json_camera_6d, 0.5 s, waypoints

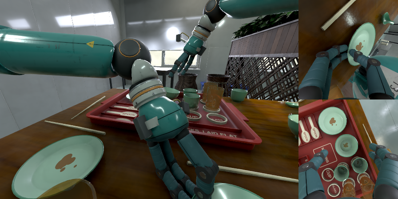R 123 -120 501, -39 72 57, 56 -30 77, 104, tips 0 -61 145, 12 59 146, -12 61 147. L 65 136 162, 42 89 -20, 49 -40 -77, 2, tips 0 11 146, 12 -10 146, -12 -7 147. Base. Head 0 21. Camera 956, 0 -94 -35
{"right": {"position": [0.123, -0.120, 0.501], "rotation": [-0.729, -0.619, 0.291, 0.563, -0.303, 0.769], "gripper": 0.104, "thumb": [0.000, -0.061, 0.145], "index": [0.012, 0.059, 0.146], "middle": [-0.012, 0.061, 0.147]}, "left": {"position": [0.065, 0.136, 0.162], "rotation": [0.766, -0.226, 0.602, 0.490, -0.402, -0.774], "gripper": 0.002, "thumb": [0.000, 0.011, 0.146], "index": [0.012, -0.010, 0.146], "middle": [-0.012, -0.007, 0.147]}, "base": [0.000, 0.000, 0.000], "head": [-0.002, 0.359]}

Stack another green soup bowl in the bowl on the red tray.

{"right": {"position": [0.250, -0.100, 0.456], "rotation": [-0.617, -0.625, 0.478, 0.736, -0.243, 0.632], "gripper": 0.103, "thumb": [0.000, -0.061, 0.145], "index": [0.012, 0.059, 0.146], "middle": [-0.012, 0.059, 0.147]}, "left": {"position": [0.064, 0.105, 0.151], "rotation": [0.766, -0.225, 0.602, 0.491, -0.400, -0.774], "gripper": 0.000, "thumb": [0.000, -0.013, 0.131], "index": [0.012, 0.010, 0.137], "middle": [-0.012, 0.015, 0.136]}, "base": [0.000, 0.000, 0.000], "head": [-0.003, 0.359]}
